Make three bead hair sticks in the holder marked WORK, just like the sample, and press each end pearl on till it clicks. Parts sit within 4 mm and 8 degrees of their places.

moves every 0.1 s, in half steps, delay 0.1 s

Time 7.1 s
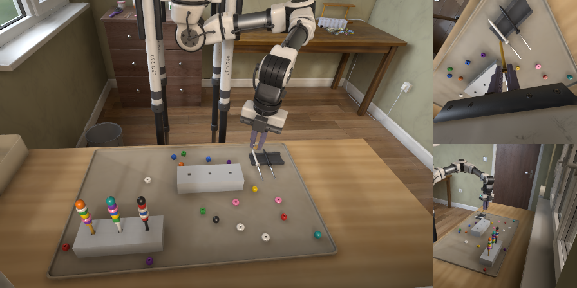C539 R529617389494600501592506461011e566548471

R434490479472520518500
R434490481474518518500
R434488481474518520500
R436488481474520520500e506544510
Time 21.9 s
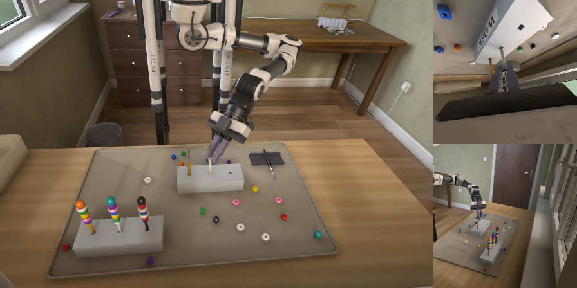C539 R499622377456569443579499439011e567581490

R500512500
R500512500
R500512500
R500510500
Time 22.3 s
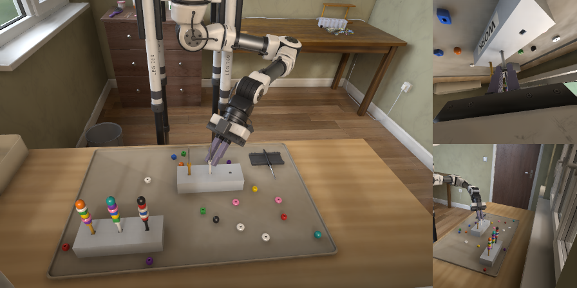C539 R499624377456569443579500439011e567583490

R500506500
hold
hold
R500500500500500500517
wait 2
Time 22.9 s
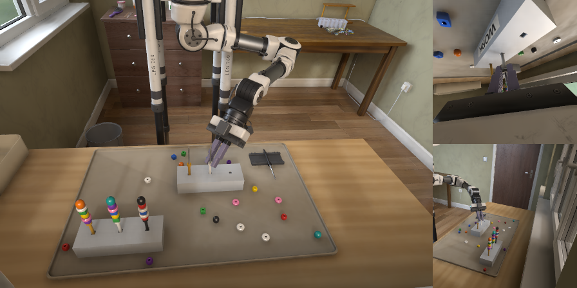C539 R499625377456569443579499439011e567583490

hold
hold
hold
R506494506
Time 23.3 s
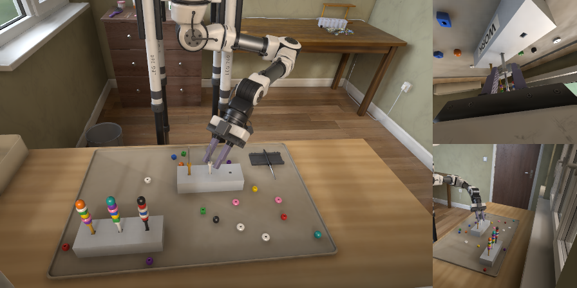C539 R499625377456569443579499439028e567584490

R518482516
R530476522504498500500
R538482520514494496500
R540492516524490494500e506444492
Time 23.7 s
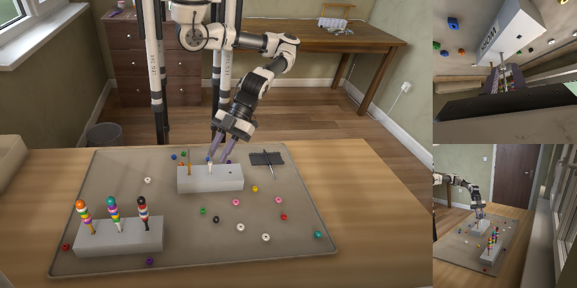C539 R503622381457571444580501440028e567581494

R536500512530488492500
R532504508532488490500
R532508506532488490500
R534512506534488490500
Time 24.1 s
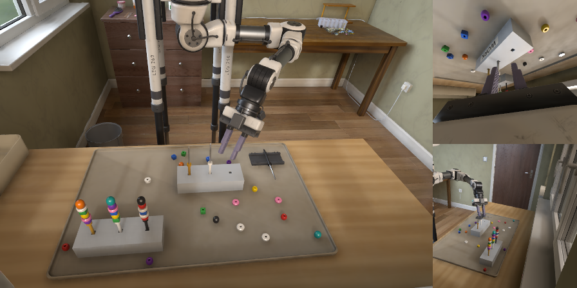C539 R510622383465583456584508447028e568569490

R534512504534486490500
R534512504534486490500e497452448
R534512504532488490500
R534512504532488490500
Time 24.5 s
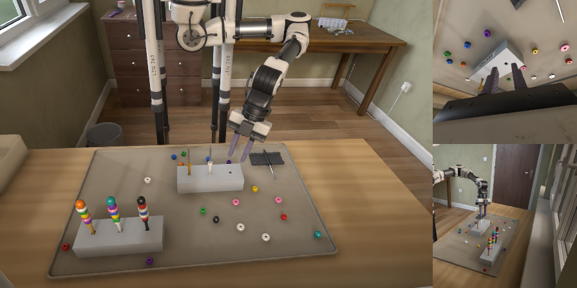C539 R518625385475594478590515459028e568560480

R534512504534486490500
R534512506534486488500
R534510506532488488500
R534508506532488490500e487478448
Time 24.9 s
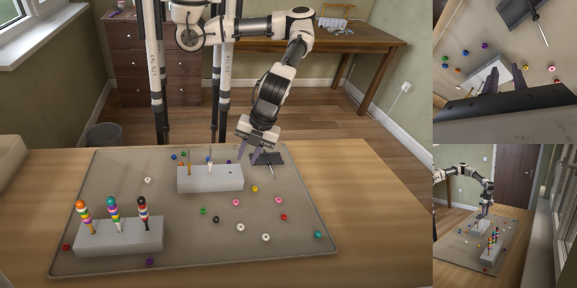C539 R526628386483599501595517473028e566554469

R534508504534488490500e485482444
R534508504534486490500e485492444
R532510506534486490500e485498448
R532508506532488490500e483498448
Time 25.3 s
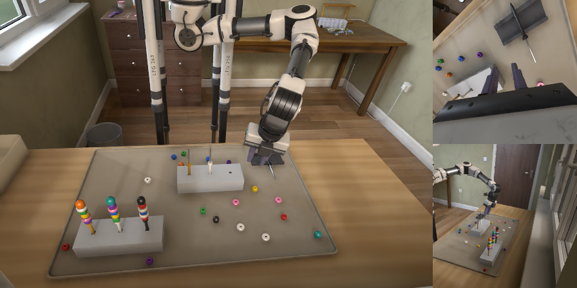C539 R533630387488596525598516486028e563551457

R532506506532488490500
R532506506534486490500
R530506506534486488500
R526506506532488490500
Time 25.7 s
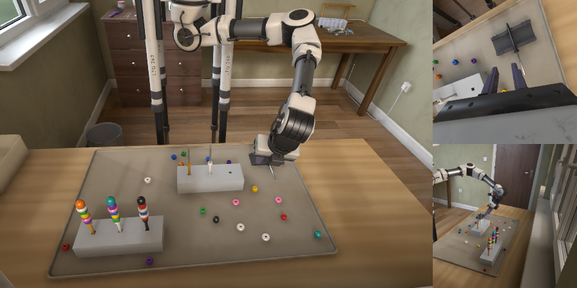C539 R539631389490589544599512498028e560552446

R524506506532488490500
R520506506530488490500
R518506506526490492500e480516464
R516508510518494494500e488512478
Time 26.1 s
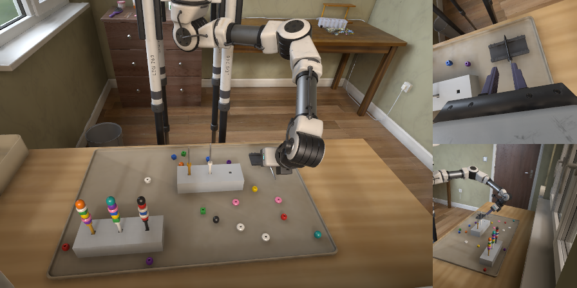C539 R545633390490575566599504510028e555556436

R514514512e498508494
R510516512
hold
hold
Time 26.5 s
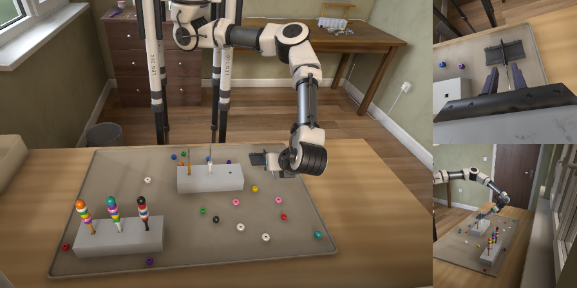C539 R547635393490571570599501512028e554558434

hold
hold
R500516512
R500532526
R498534530
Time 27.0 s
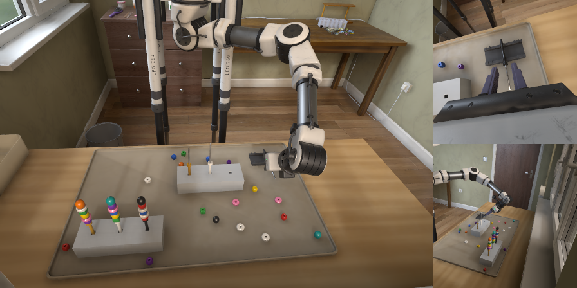C539 R547637393491571570599501512028e555559434

R498526524500498500500
R498516516
R500508508
hold
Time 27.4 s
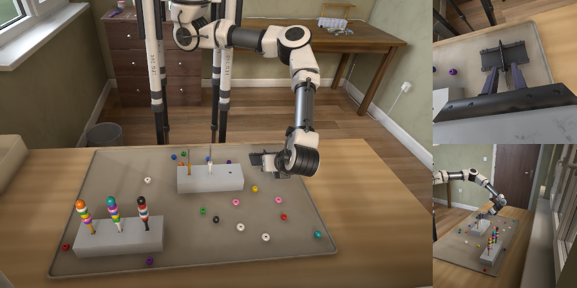C539 R547642398490571569599501513028e557561438

hold
R500500500500500500472
hold
hold
hold
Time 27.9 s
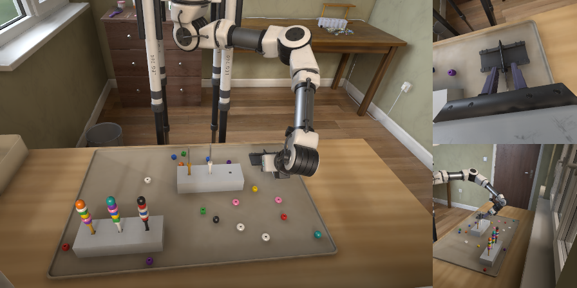C539 R547643399490571569599501513027e557561438

hold
hold
R500496500
R498480500
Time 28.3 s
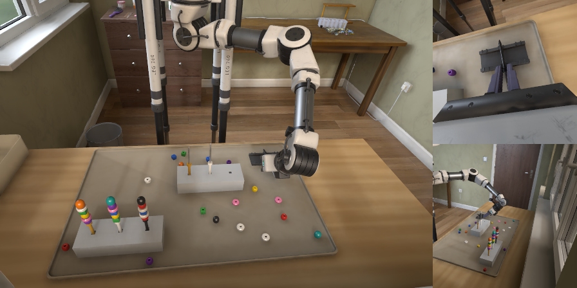C539 R547643399490571569599501513011e557561438

R498462498498500500500e500472506
R496456496488506500500e504458518
R492458494478510500500e510452534
R490462492470512502500e513452548
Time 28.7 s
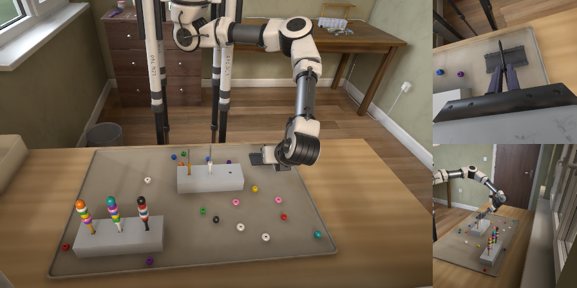C539 R546635398492575565600502510011e558556440

R490466488466512502500
R486468486466514500500
R482468486466514500500
R482470486466514502500
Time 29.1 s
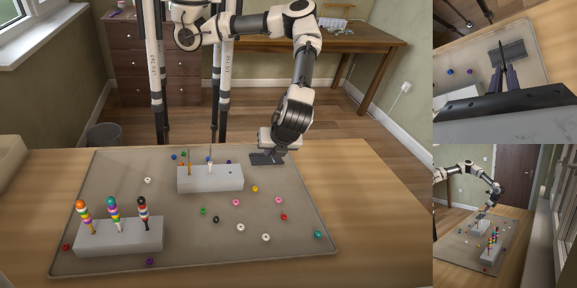C539 R544628396497588548600503501011e560546451

R480472486466514502500
R478474486466512504500e511494554
R476478486468512506500e517518556
R476482486468512510500e517526554
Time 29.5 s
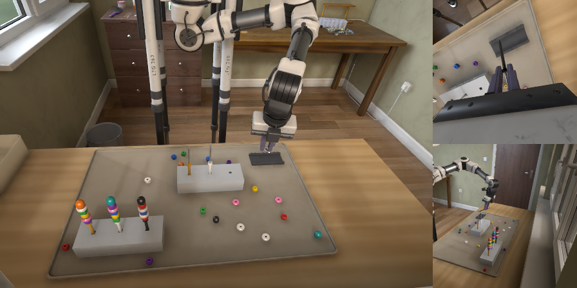C539 R539622393501597523600502490011e562542462

R476484486468514512500
R474484486468514512500
R472484484468512510500
R470486484466512512500
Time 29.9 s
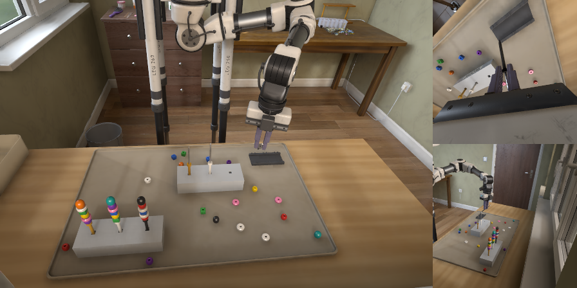C539 R534618390495600499598505480011e566547474

R470486484466514512500
R470486486468514512500
R468486484468512512500e504536540
R466486484468512512500
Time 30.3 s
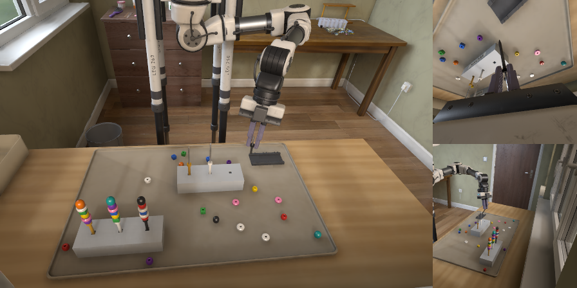C539 R528614386486596475595506469011e567554484

R466486486468512512500
R468486486466514512500
R468486486466514512500
R470490486468512512500
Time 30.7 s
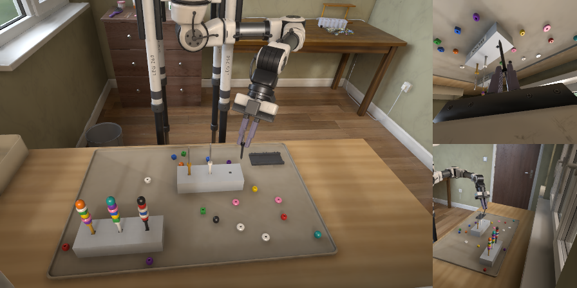C539 R521611383475585454591504459011e568565493

R474494488472512510500e494554528
R480502492478510508500
R484512494486506506500
R488520496
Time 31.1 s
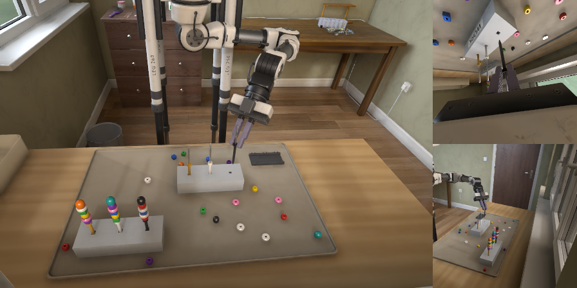C539 R515610380464571439587501450011e566577499

R494524500498500500500
R498518500
hold
hold
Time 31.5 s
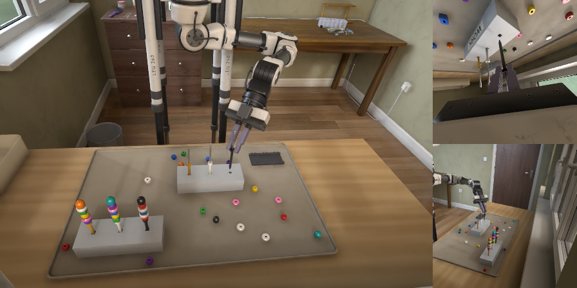C539 R514614380464569438586500450011e566581500

hold
R500502500
R502506500498500498500
R502510500
R502512500498500500500
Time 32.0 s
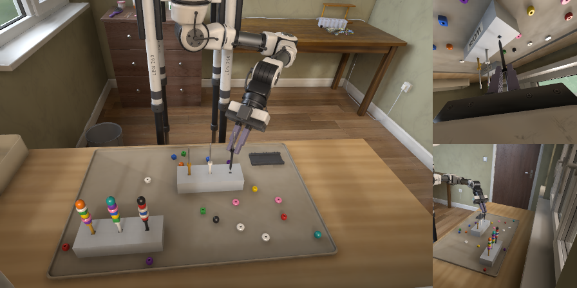C539 R514615380464569437586499450011e566582500

R502512500498500500500
R502512500
R500512500
R500512500
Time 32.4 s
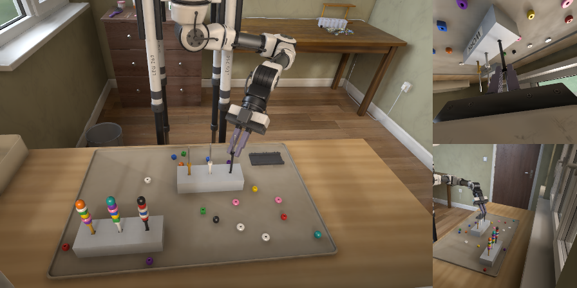C539 R514617380464569437586498450011e565584501

R500510500
R500510500
R500512500
R500512500e500498500
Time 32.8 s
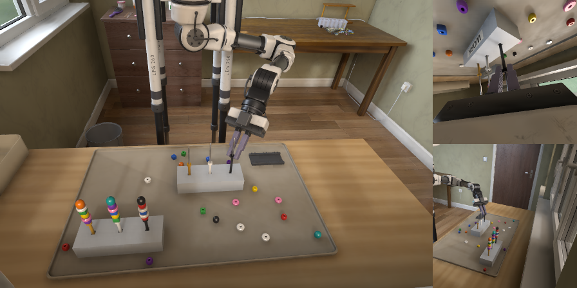C539 R514620380464569437586498450011e565585501

R500512500
R500512500
R500512500
R500512500
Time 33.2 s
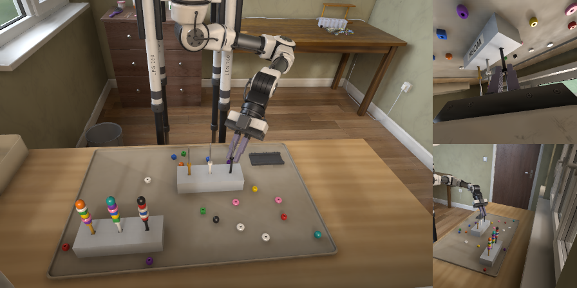C539 R514622379464569437586498450011e565586501

R500510500
R500510500
R502510500
hold
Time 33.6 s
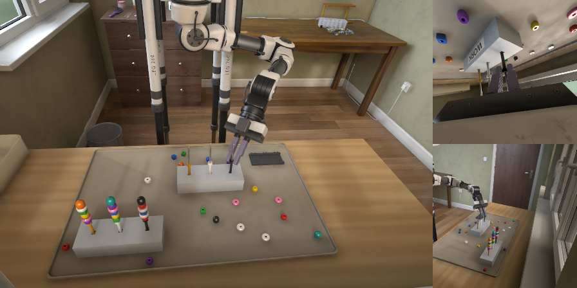C539 R514625379464569437586498450011e564587501

hold
R500500500500500500517
hold
hold
hold
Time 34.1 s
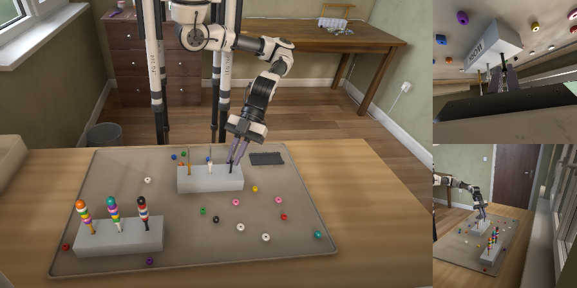C539 R514625379464568436586499450011e564588501

R500500502500500500504
R506490510
R512474520
R516446526504498498500
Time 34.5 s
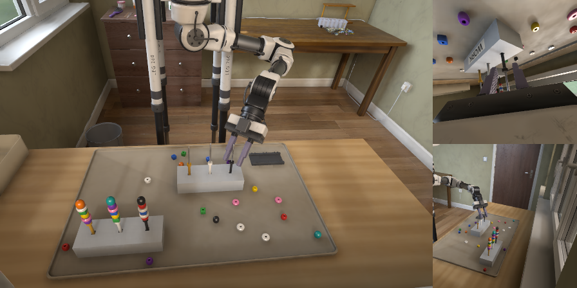C539 R514625380464568437586499450032e564587502

R518422528508498496500e506440520
R524424508514498492500e514422490
R530442478520498488500
R537474456526496486500
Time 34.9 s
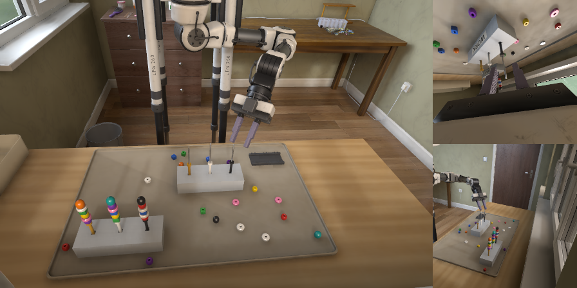C539 R519610385468573440587499451032e565575505

R541510450532494486500
R547538445534494484500e507446394
R555552437532494482500e499458388
R559558435532494482500e491474382
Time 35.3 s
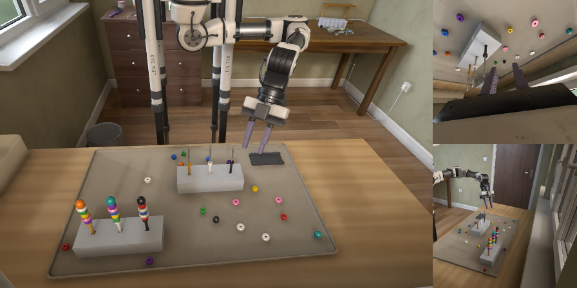C539 R528611375477588458589501454032e568562484

R559562433532492484500e483488378
R559560433532492482500e475496378
R557560435532494482500e465502376
R549554445530494484500
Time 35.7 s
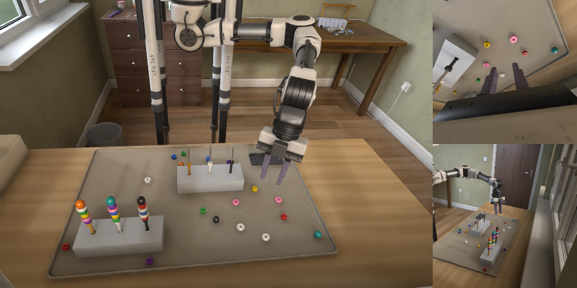C539 R539622362488597478591502458032e565558458

R539546456524496486500
R526536472514498490500
R514532484
R508522492
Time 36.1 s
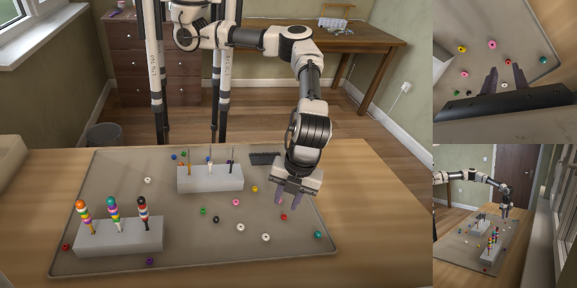C539 R548634350498600499592501461032e558561439

R502510498500500500500
hold
hold
R500516498
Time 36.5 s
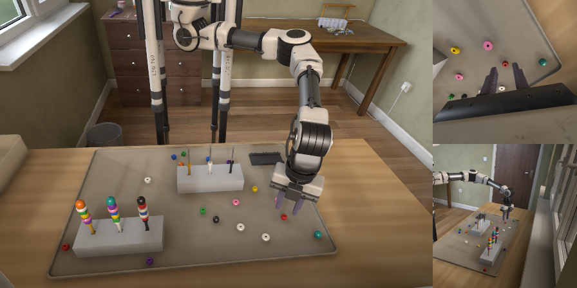C539 R549637349498600499592501461032e557563438

R500532496
R500536496e496512492
R500530498
R500520500
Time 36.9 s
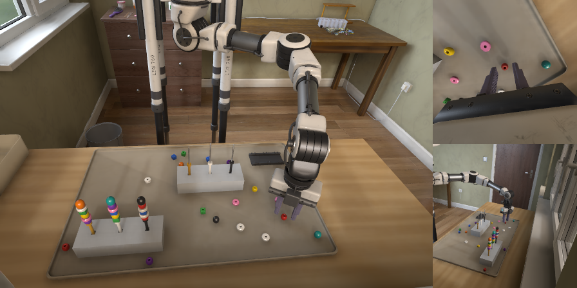C539 R549642349498600499592501461032e557565437

hold
R500502500
R500500500500500500468
hold
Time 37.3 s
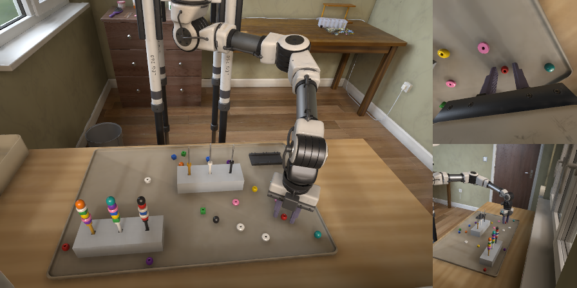C539 R549645349498600499592501461032e556566436

hold
hold
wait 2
R500498500
R498484504
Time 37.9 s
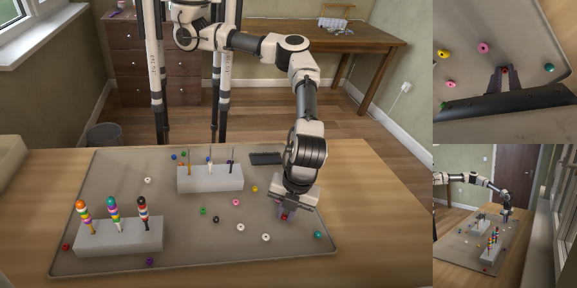C539 R549645349498600499592501461015e556566436

R492466510500498500500
R478448522500490500500
R464440534500482500500
R452434541500478500500e512450534
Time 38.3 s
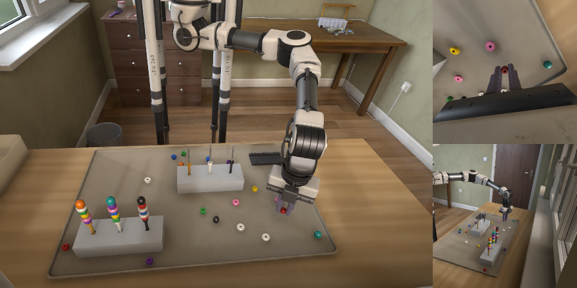C539 R548640350499600499593501463015e558563439

R445434547500476502500e510446536
R443436549502476502500e506448534
R443436549502476502500
R443436549502476500500
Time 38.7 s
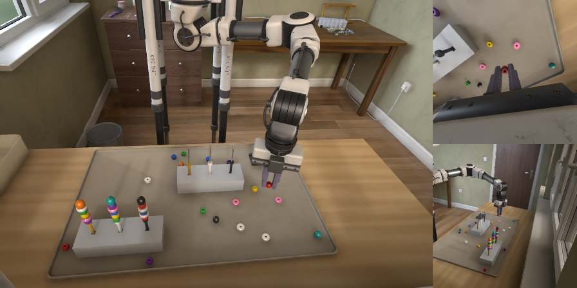C539 R536624361499600499598501481015e560552447

R443434551500476500500
R443436549500476502500e496450530
R445438547502478502500e498468524
R454448539502478502500e504494518
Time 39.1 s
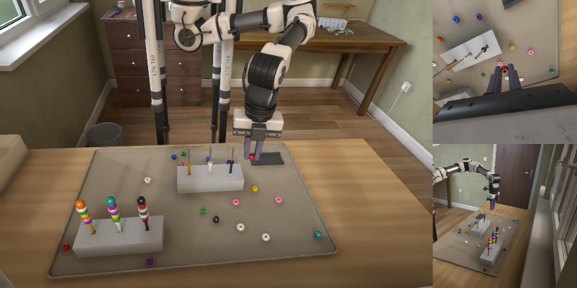C539 R524610372499600499600500499015e560541454

R462462532500480502500
R474478524
R482490516502496500500
hold
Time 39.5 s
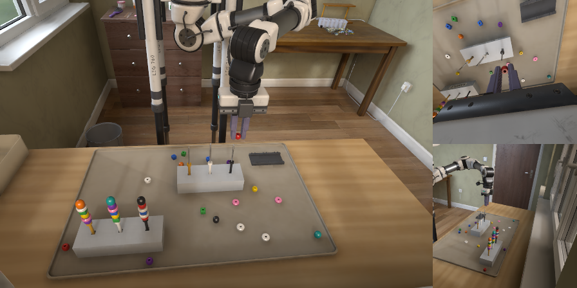C539 R516601379499600499599501512015e560539458

hold
hold
R498514502
R498528504
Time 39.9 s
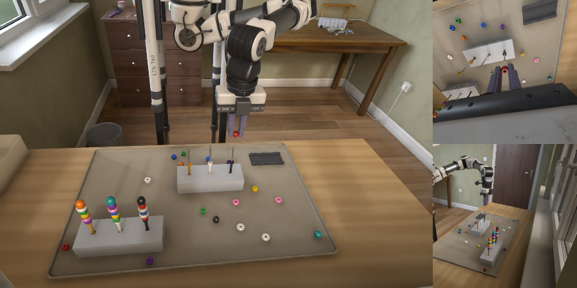C539 R514601380499600500599501512015e560538457

R500534504
R500532500
R500526500
R500522500
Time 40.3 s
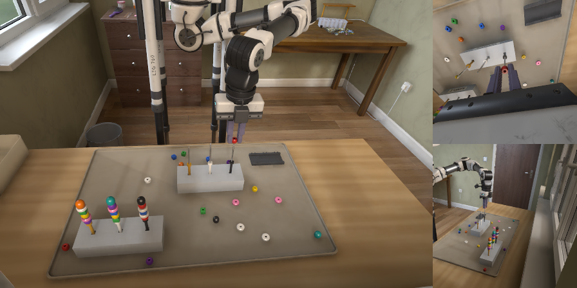C539 R514607381499600500599501513015e561542457

R500534500e502510496
R498548498e504516494
R500554496e504524490
R500552496e504524492
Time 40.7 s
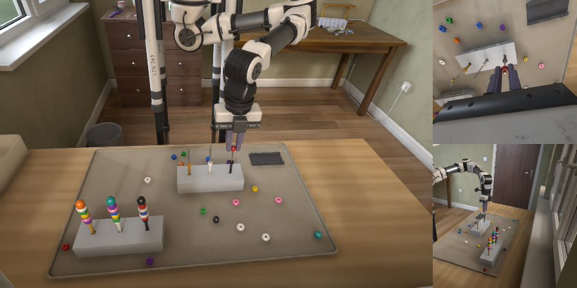C539 R514615381499600500599501512015e561545456

R500538498
R498522498
R500510500
R500504500500500500517
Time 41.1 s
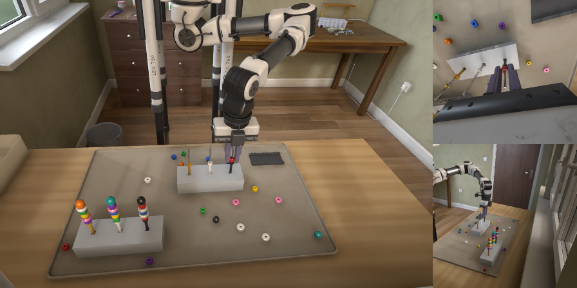C539 R514623380499600500599501513015e562549454

R500502500
hold
hold
hold
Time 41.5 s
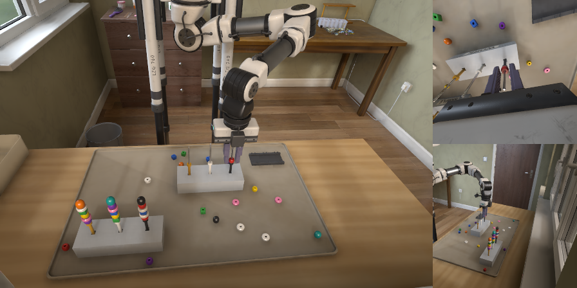C539 R514624380499600500599501513027e562549454

hold
hold
hold
R502492484500500500503
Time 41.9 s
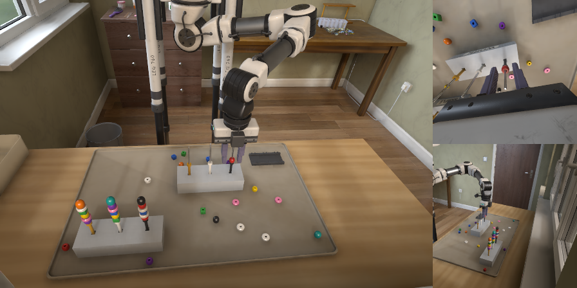C539 R514624380499600500599501513032e562549454

R504486466
R509490442
R511498424e479506444
R513514414e475516436
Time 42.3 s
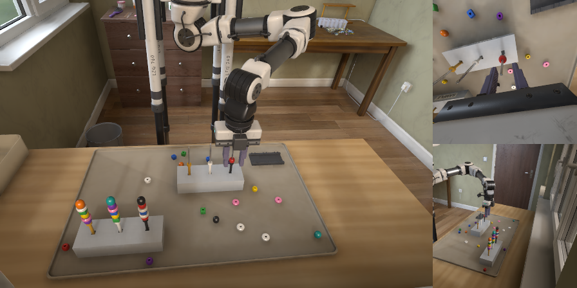C539 R514622375499600500599501513032e560550449

R513530412e473524436
R515540414
R515542418
R513540428
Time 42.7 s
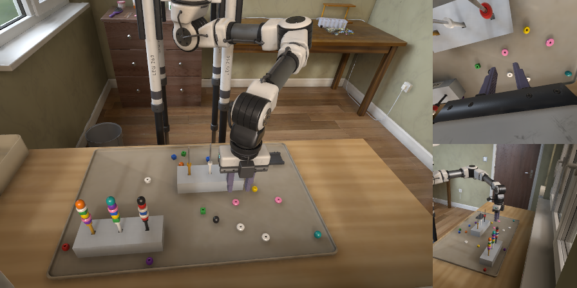C539 R518627354498600500599502513035e554555435

R509536444
R506530466e482516474
R504522482
R502512494
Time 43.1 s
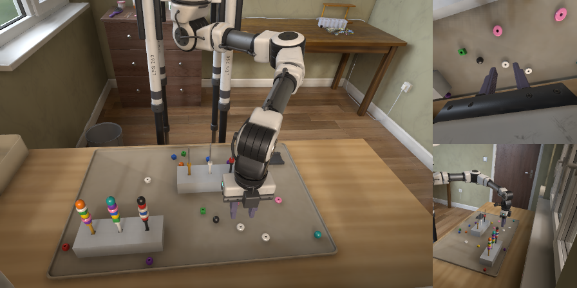C539 R520635342498600500599502513035e549561425

R500506498
hold
hold
R500516498
